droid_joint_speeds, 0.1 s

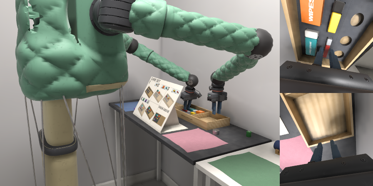R joints 79 20 -109 85 81 -66 -20, 798 17 98, 0 0 -100, 100 -4 0, 26. L joints 73 42 -105 87 68 -73 -37, 803 320 48, 0 23 -97, -100 -1 0, 20. Torso joints 926. Base. Camera -245 -1088 537, 42 88 -21, 90 -44 -1

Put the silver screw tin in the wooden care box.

[0.02, 0.23, -0.03, 0.34, -0.11, 0.00, 0.77, 0.42, 0.09, 0.07, 0.05, 0.14, 0.04, -0.12, 0.01, 0.82, -0.002, 0.000, 0.000, 0.00]
